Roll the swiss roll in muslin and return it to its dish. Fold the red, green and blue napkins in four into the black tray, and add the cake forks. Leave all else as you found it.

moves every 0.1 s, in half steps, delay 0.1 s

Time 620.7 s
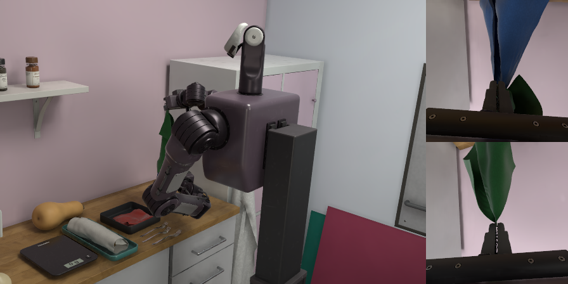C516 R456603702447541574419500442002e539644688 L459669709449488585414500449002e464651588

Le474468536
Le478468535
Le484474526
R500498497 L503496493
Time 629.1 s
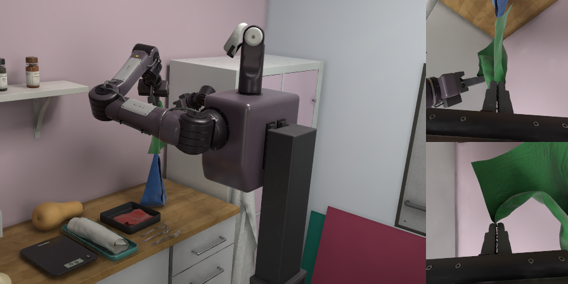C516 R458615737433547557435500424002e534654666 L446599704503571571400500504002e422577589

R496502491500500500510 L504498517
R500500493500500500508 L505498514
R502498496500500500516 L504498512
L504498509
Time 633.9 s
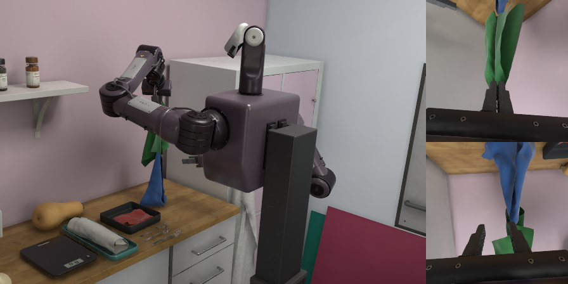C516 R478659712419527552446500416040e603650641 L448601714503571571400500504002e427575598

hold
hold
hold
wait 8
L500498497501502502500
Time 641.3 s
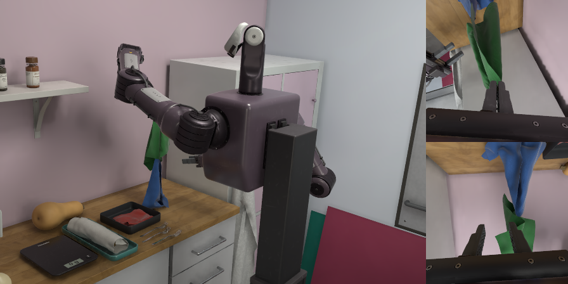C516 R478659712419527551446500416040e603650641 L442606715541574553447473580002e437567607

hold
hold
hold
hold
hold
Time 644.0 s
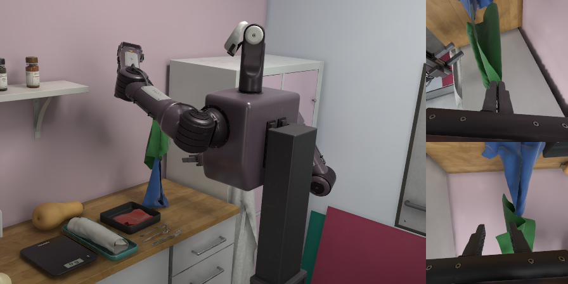C516 R478657712419527552446500416040e603649642 L442603715541574553447473580002e437565607

R501448494e496460505 L503448493e510454508
R501450494e496462505 L501450494e510454508
R500456497e495464503 L501458494e507458507
R500468497e494464502 L501468494e501466504
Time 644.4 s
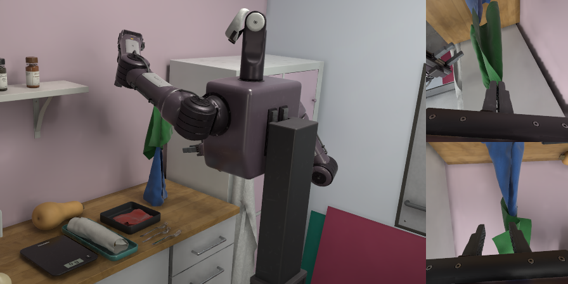C516 R478646711419527551446500416040e604639643 L442592715541574553447473580002e438555607

Re496474501 Le498480501
hold
R500498497 L501500494
hold
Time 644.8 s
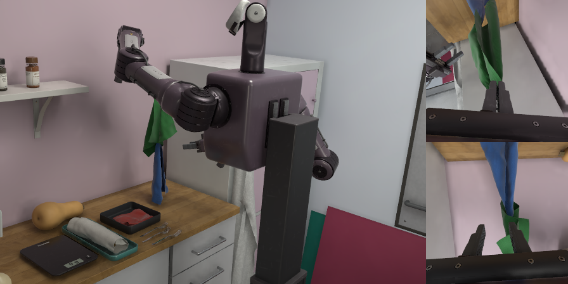C516 R478643712419527551446500416040e604633642 L442590715541574553447473580002e437550606

R500496497
hold
hold
hold
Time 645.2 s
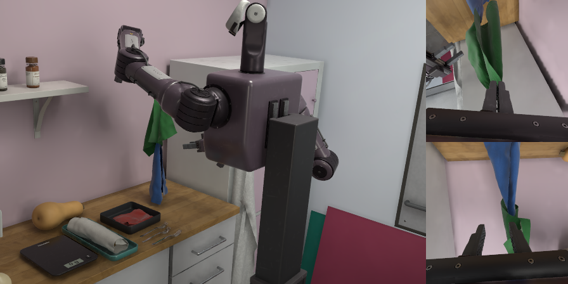C516 R478643712419527551446500416040e604634642 L442590715541574553447473580002e437550606

R499496496 L501496494
R501494494 L501494494
R502492496501498502500 L503492493
R502490496 L503490493
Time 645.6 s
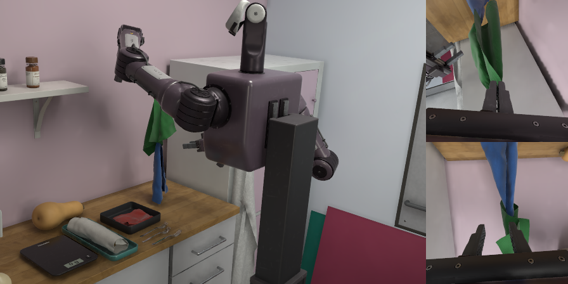C516 R478643711419527551447500416040e604634642 L442589715541574553447473580002e437550607

R502490496501498502500 L504488495
R502488496501498502500 L501486494502502499500
R501486494503498500500 L501486494
R501486494503498500500 L501484494
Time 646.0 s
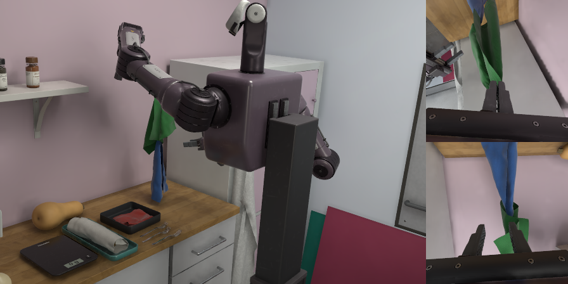C516 R478640711417526550448500415040e605633643 L442586715542574553447472580002e438549607

R503486493501496502500 L503484493
R503484493502496503500 L503484493
R503482493 L504482495
R504482495502498503500 L503480493502500499500
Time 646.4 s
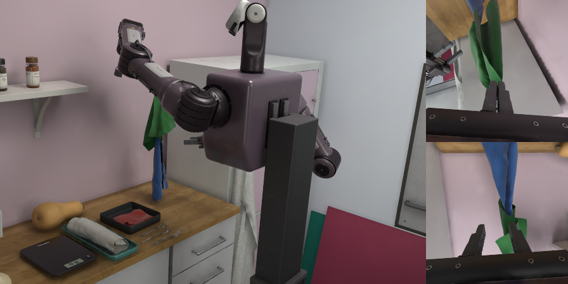C516 R479638711416524549450500413040e606632644 L442583715542574553447473580002e440547607

R504484495502496503500 L501482494
R503484493501496502500 L501482494
R501484494501496502500 L503482493
R501482494 L503482493
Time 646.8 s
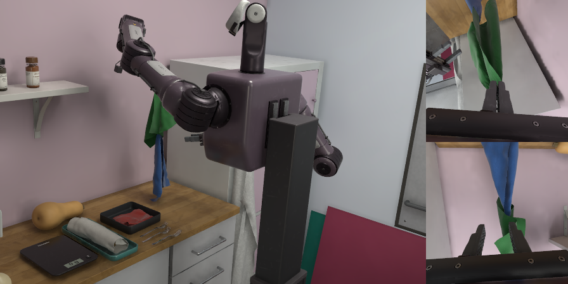C516 R479634710414522547452500412040e608631645 L442579715543573553447472580002e442545608

R503482493502498503500 L503482493502500499500
R503484493502498503500 L503482493
R503486493501496502500 L501482494
R503486493501496502500 L501484494
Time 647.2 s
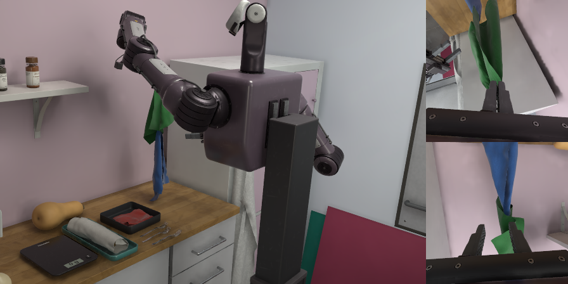C516 R479631710413520545454500411040e609630645 L443575715543573554447472580002e443543609

R502486496 L504488495
R501488494501498502500 L503488493e499494496
R501488494 L501488492502500499500
R501490494501498502500 L500490493
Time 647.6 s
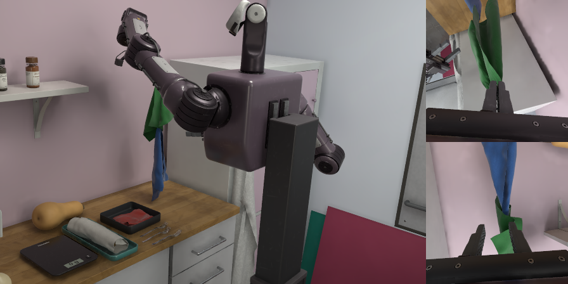C516 R480629709412519544456500410040e610629647 L443573716543573554447472580002e445541609

R501492494 L503492493
R502496496501500502500
R502496496 L504498495
hold
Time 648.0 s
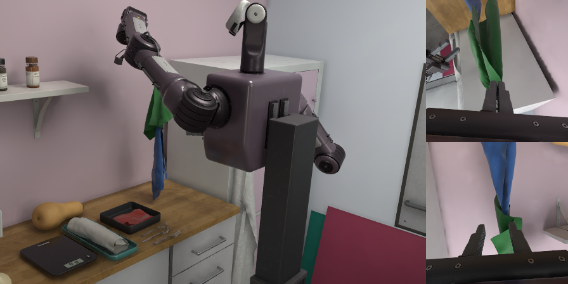C516 R480627709412517543456500410040e610629647 L443571715543572554447472580002e445540608

hold
hold
R500498497
hold
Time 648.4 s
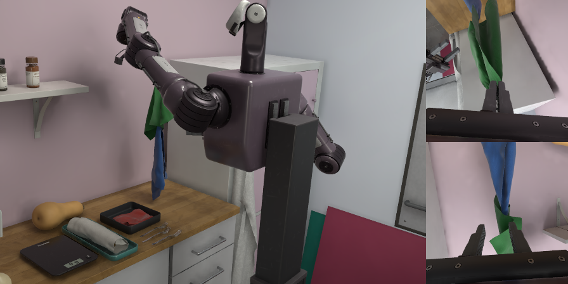C516 R480627709412517543456500410040e610629646 L443571715543572554447472580002e445540608

hold
hold
hold
hold
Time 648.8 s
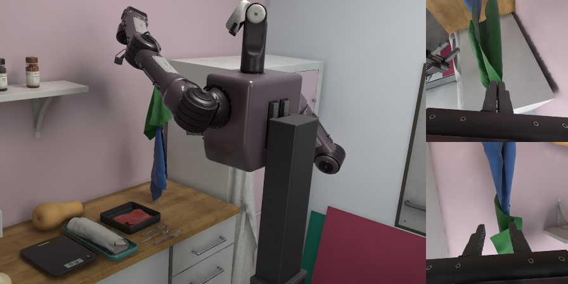C516 R480627709412517543456500410040e610629647 L443571715543572554447472580002e445540608

hold
hold
hold
hold
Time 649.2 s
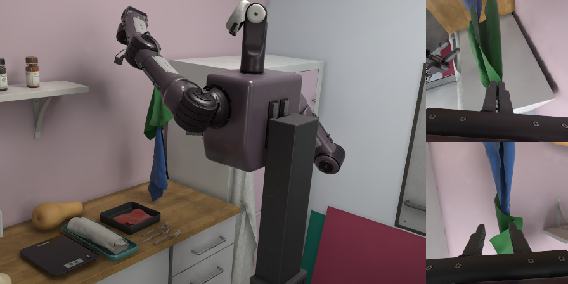C516 R480627709412517543456500410040e610629647 L443571715543572554447472580002e445540608

hold
hold
hold
hold
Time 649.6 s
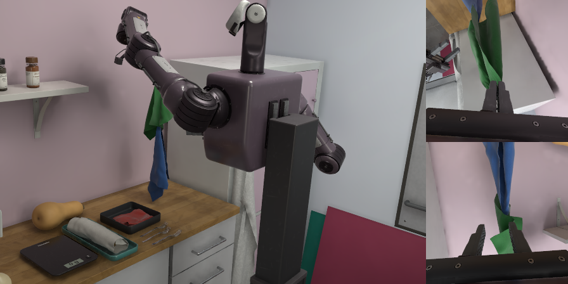C516 R480627709412517543456500410040e610629647 L443571715543572554447472580002e445540608

hold
hold
hold
hold
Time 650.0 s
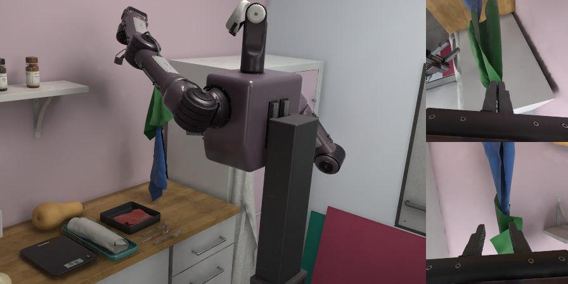C516 R480627709412517543456500410040e610629647 L443571715543572554447472580002e445540608

hold
hold
hold
hold
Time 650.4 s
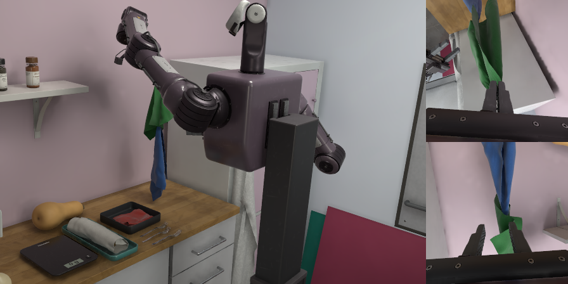C516 R480627709412517543456500410040e610629647 L443571715543572554447472580002e445540608

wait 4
L500496493
L500494493
R498498497 L500490490
L499484488500502500500
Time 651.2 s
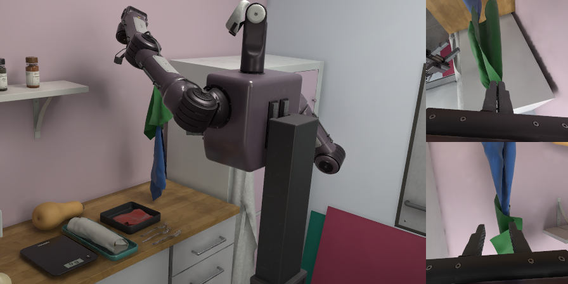C516 R480627709412517543456500410040e610629647 L442571715543572554447472580002e445540609

R498498497500498500500 L496482488
R499498498 L499484488501502502500
R497496500 L496484488503504500500
R496496498 L495486486
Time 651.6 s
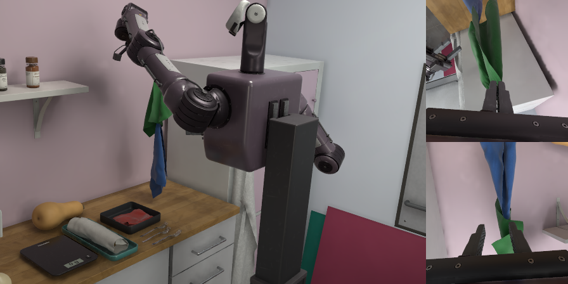C516 R479627709411517543457500410040e610629648 L442567714544572554448472580002e447538609

R495498496 L495490486500502500500
R495498496500498500500 L495492486499502498500
R496496498 L497496485500502500500
R498496497500498500500 L498498487500504500500
